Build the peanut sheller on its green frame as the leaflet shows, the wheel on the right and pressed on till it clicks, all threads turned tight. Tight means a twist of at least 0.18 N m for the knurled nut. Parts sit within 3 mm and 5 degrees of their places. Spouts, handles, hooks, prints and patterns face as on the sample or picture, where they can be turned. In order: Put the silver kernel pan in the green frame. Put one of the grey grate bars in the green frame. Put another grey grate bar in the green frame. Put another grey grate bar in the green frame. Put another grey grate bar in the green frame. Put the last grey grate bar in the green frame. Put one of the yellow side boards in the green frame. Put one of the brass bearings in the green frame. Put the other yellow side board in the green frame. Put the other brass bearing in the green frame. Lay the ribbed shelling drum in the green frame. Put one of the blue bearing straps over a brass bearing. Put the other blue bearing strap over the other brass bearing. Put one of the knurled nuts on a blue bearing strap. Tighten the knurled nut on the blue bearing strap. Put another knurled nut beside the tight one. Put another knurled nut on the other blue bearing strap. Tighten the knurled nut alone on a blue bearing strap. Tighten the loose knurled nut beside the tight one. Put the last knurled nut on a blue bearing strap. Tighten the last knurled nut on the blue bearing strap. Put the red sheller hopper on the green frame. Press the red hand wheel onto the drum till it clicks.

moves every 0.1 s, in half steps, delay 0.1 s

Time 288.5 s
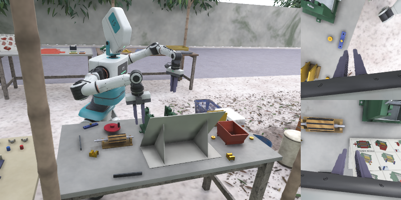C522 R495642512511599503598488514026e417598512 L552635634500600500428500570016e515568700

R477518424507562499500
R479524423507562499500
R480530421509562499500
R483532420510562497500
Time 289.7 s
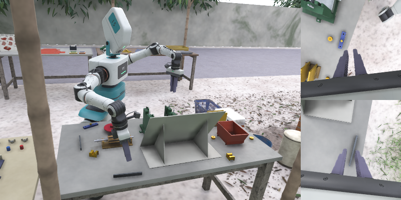C522 R486663460520598506528500404026e421600512 L552635634500600500428500570016e515568700

R501536487500510500500
R503522499
R502510501
hold
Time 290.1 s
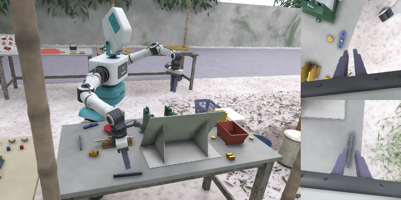C522 R486670457520598505521500402026e424602512 L552635634500600500428500570016e515568700

hold
hold
R501512503
R500528504
R501542503
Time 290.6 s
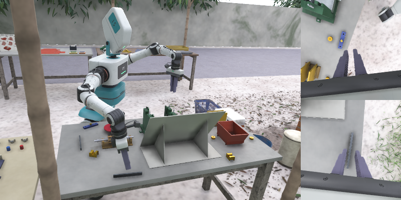C522 R486671458520598504521500402026e424602512 L552635634500600500428500570016e515568700

R500546500
R500540500
R500528500
R500514500
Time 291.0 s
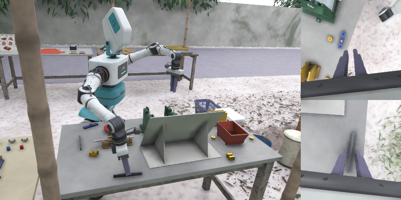C522 R486680458520598505521500402026e425605512 L552635634500600500428500570016e515568700

hold
hold
R500500500500500500474
hold
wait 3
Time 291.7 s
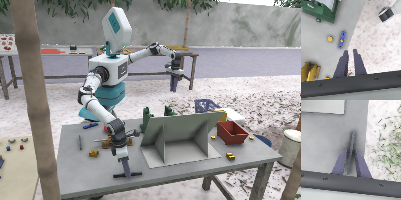C522 R486682458521598504521500402026e425605512 L552635634500600500428500570016e515568700

hold
hold
hold
R499484502
R499466504
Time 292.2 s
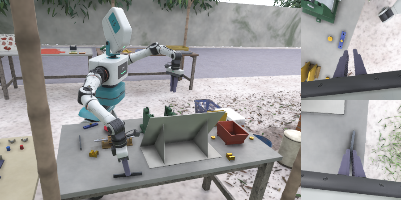C522 R486682458520598505521500402007e425605512 L552635634500600500428500570016e515568700

R497446514497494501500
R493432527497488503500
R491422544497482503500
R490418558497476503500
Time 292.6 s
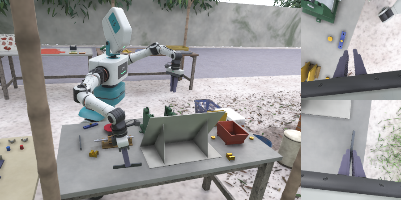C522 R485669462519598503527498404007e419602512 L552635634500600500428500570016e515568700

R493416562496474505500
R494414562496474505500
R499414562496474505500
R503416562498472506500
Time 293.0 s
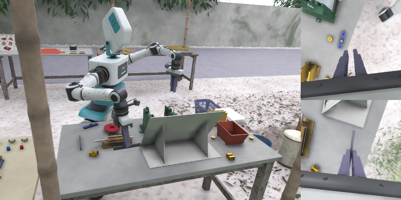C522 R483650476515599502545495411007e411600512 L552635634500600500428500570016e515568700

R510420566497470507500
R517424569495468507500
R528434576497462507500
R536444581496460509500e549474500
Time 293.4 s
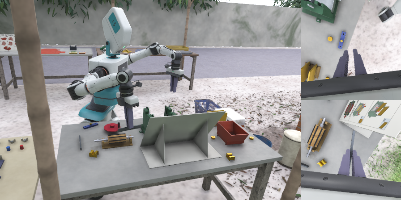C522 R485633490510599501565494424007e413598512 L552635634500600500428500570016e515568699

R545452581496458509500e555464503
R551456576497458507500e558458506
R550464563499464508500e558454510
R546472551500472506500e553458513
